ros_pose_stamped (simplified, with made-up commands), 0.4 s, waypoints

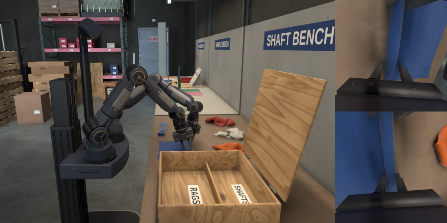R 526 -68 823, 29 -3 -96, 96 1 29, 25. L 529 75 821, -25 0 -97, -97 -1 25, 44. Base. Camera 410 -1435 1374, 0 97 -23, 100 -1 -1
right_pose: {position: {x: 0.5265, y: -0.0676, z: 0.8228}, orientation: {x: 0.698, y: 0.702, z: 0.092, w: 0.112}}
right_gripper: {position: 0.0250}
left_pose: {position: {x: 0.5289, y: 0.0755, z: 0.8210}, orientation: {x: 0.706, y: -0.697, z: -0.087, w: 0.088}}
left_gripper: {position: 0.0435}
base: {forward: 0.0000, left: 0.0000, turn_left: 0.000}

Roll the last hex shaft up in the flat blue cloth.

right_pose: {position: {x: 0.5210, y: -0.0669, z: 0.8257}, orientation: {x: 0.671, y: 0.685, z: 0.181, w: 0.217}}
right_gripper: {position: 0.0002}
left_pose: {position: {x: 0.5247, y: 0.0756, z: 0.8206}, orientation: {x: 0.706, y: -0.698, z: -0.087, w: 0.088}}
base: {forward: 0.0000, left: -0.0001, turn_left: 0.000}
